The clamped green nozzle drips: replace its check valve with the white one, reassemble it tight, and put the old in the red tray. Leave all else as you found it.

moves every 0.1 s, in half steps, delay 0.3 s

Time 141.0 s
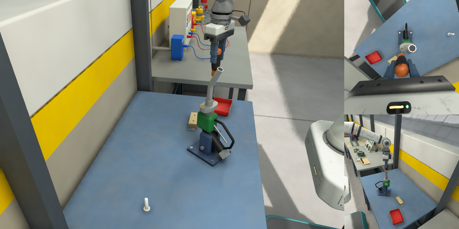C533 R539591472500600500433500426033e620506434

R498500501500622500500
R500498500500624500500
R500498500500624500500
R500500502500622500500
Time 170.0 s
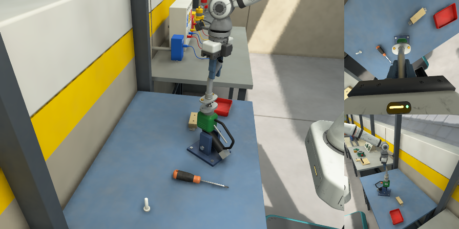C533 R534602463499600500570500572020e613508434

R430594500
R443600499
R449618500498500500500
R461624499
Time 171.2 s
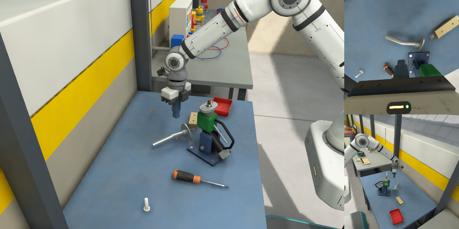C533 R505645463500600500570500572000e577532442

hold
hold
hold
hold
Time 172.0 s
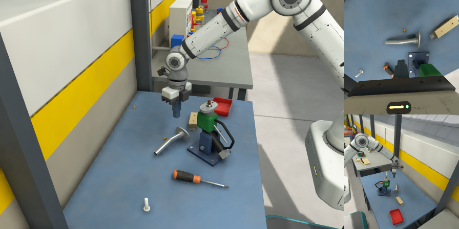C533 R505645463500600500570500572000e577532442

hold
hold
hold
hold
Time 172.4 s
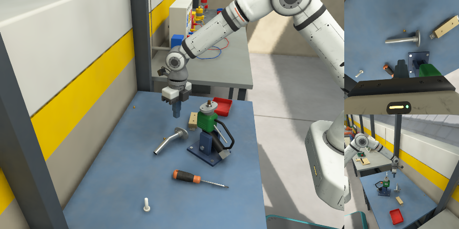C533 R505645463500600500570500572000e577532442

hold
hold
hold
hold
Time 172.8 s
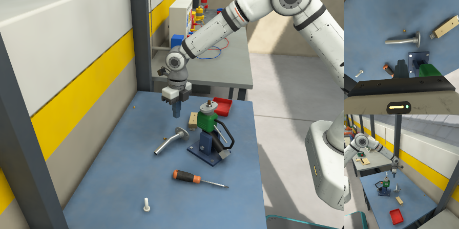C533 R505645463500600500570500572000e577532442

hold
hold
hold
hold
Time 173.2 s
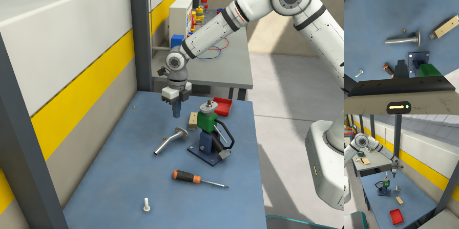C533 R505645463500600500570500572000e577532442

hold
hold
hold
hold
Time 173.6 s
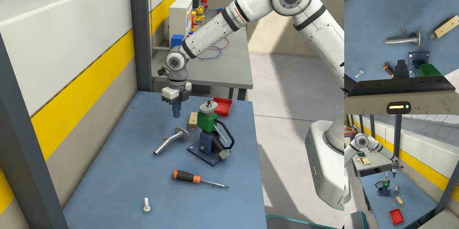C533 R505645463500600500570500572000e577532442

hold
hold
hold
hold
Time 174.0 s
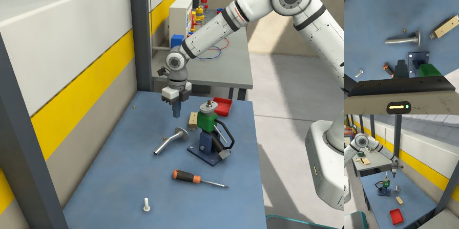C533 R505645463500600500570500572000e577532442

hold
hold
hold
hold
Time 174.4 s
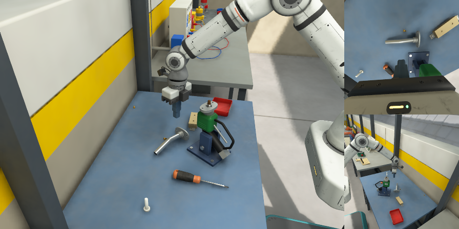C533 R505645463500600500570500572000e577532442

hold
hold
hold
hold
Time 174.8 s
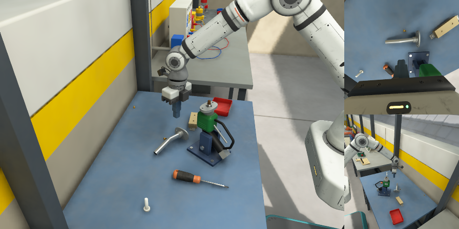C533 R505645463500600500570500572000e577532442

hold
hold
hold
hold
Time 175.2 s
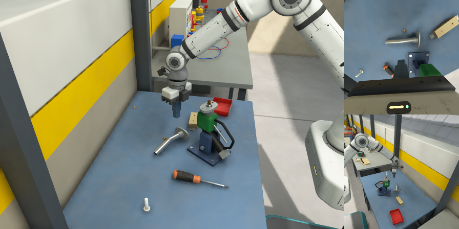C533 R505645463500600500570500572000e577532442

hold
hold
hold
hold
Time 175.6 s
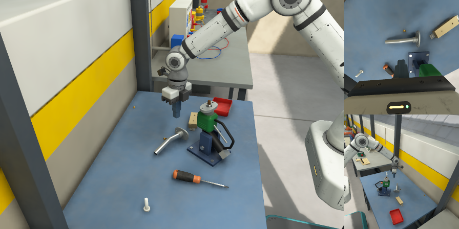C533 R505645463500600500570500572000e577532442

hold
hold
hold
hold
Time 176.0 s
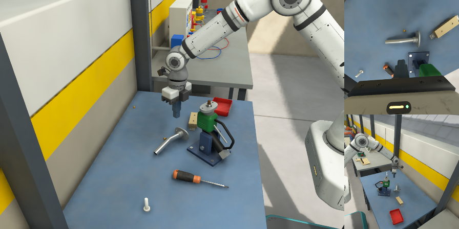C533 R505645463500600500570500572000e577532442

hold
hold
hold
hold
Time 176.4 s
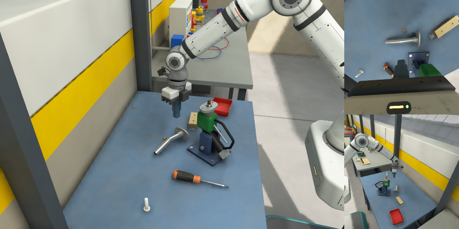C533 R505645463500600500570500572000e577532442

hold
hold
R493508503505518505510
R486516505512536511500
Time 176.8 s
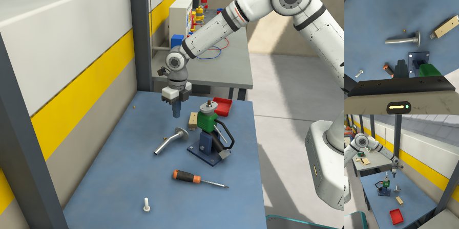C533 R505645463500600500570500572000e577532442

R482524506520554513500
R480528508525568514513
R479532510528574513500
R479532511530576511506
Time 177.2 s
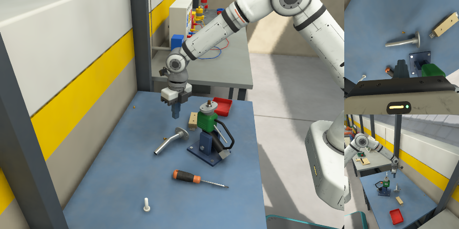C533 R503647464496600506581500559008e576532440

R481530512532576505500
R484530509533576501506
R488530509531578497500
R490530508532576493506
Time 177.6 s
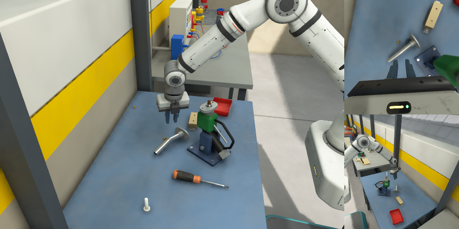C533 R499653466498596529599499510022e569539436

R492534506529574488500
R498540508526568487500
R507552514517552490500
R516558518510532492500
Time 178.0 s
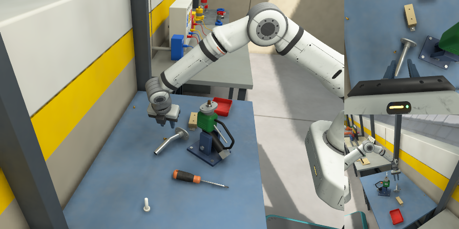C533 R496660468522587545590499457034e557558433

R518554519505514495500
R515542516502504499503
R508522508
hold
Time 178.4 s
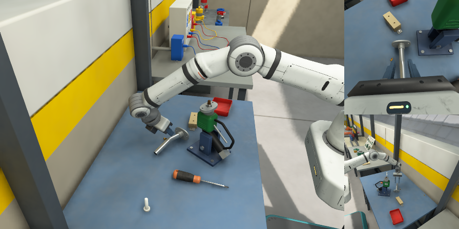C533 R498671471543579544571500430034e550575435

hold
hold
hold
hold
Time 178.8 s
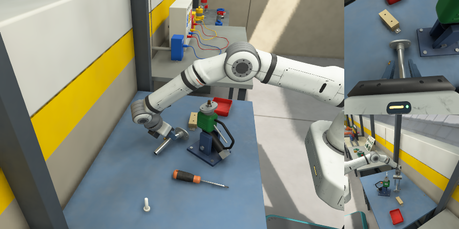C533 R499675472543579544571500430037e550576436

hold
R508516508
R517530516
R522536521
R516530518
R512518511
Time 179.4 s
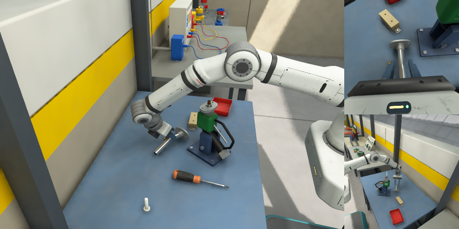C533 R500677473543579544571500430037e550577437

hold
R500500500
R500500500500500500463
R500500500
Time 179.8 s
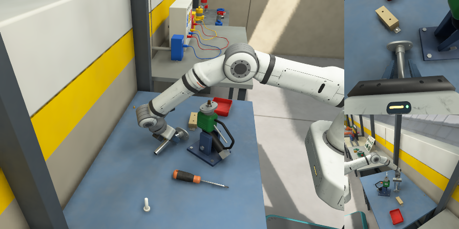C533 R503682476543579544571500430037e550578438

hold
hold
hold
hold
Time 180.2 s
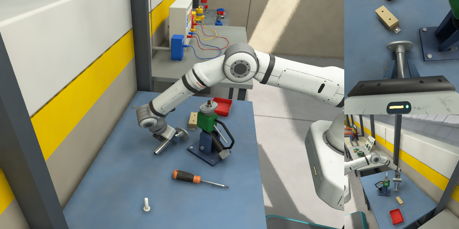C533 R503682476543579544571500430024e550578438

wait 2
R500476500
R500454500
R499444504495496505500
R500452508489494512500
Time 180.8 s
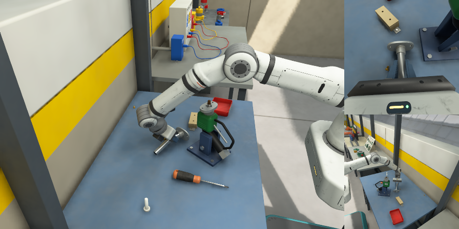C533 R503682476543579544571500430020e550577438

R498466516479490520500
R497482522472486524500
R496490526467484525500
R495492523467486525500
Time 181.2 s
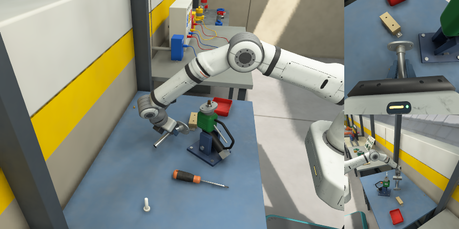C533 R503672478537583541573500432020e555565440

R495490521467486525500
R497490522465484525500
R497490524464484524500
R497490524464486522500
